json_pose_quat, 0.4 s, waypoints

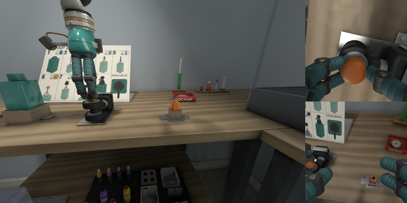R 408 101 298, 57 49 -65, 65 -76 0, 60, tips 0 -39 145, 12 38 146, -12 39 146. L 385 316 88, 1 1 -100, 77 64 1, 22, tips 0 18 145, 12 -20 146, -12 -21 146. Base. Head 24 17. Camera 180 38 148, 88 39 -29, 40 -91 0
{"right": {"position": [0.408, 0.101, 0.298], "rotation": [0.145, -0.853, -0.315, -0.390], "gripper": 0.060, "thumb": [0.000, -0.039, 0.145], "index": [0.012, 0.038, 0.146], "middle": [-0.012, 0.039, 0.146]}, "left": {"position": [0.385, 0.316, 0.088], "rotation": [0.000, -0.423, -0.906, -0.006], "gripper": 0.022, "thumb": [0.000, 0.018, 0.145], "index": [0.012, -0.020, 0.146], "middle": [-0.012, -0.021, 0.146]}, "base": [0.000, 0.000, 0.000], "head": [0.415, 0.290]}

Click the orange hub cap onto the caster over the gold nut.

{"left": {"position": [0.385, 0.316, 0.083], "rotation": [-0.001, -0.423, -0.906, -0.006], "gripper": 0.007, "thumb": [0.000, -0.014, 0.127], "index": [0.012, 0.008, 0.133], "middle": [-0.012, 0.007, 0.133]}}
